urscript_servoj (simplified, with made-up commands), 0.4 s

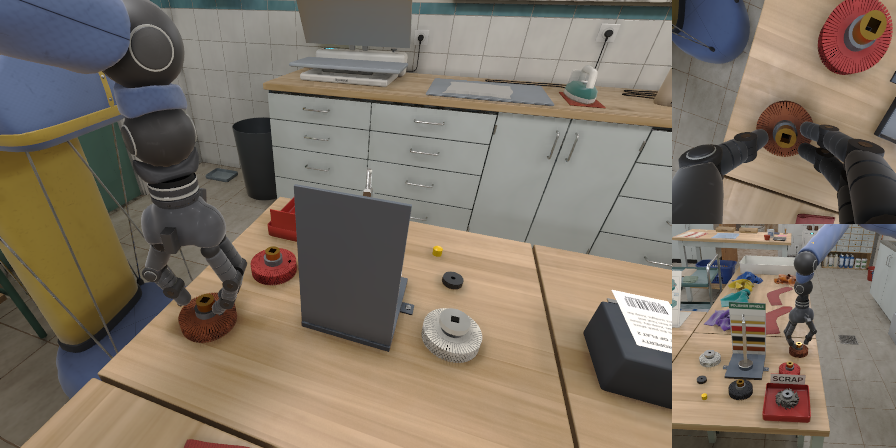R joints 109 55 -127 115 -67 1 136, 658 -380 60, -1 0 -100, 98 19 -1, 40, tips 0 -32 176, 15 30 178, -15 30 178. Torso joints 699. Camera 951 -726 460, -18 82 -54, 98 22 1
servoj([1.8978, 0.9521, -2.2191, 2.0023, -1.1612, 0.0156, 2.3726])
rq_move(189)
set_thumb([0.000, -0.032, 0.176])
set_index([0.015, 0.030, 0.178])
set_middle([-0.015, 0.030, 0.178])
set_torso([0.699])

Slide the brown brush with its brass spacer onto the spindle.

servoj([1.9040, 0.8391, -2.2359, 2.0383, -1.2715, -0.0891, 2.5092])
rq_move(87)
set_thumb([0.000, -0.062, 0.177])
set_index([0.015, 0.061, 0.178])
set_middle([-0.015, 0.061, 0.178])
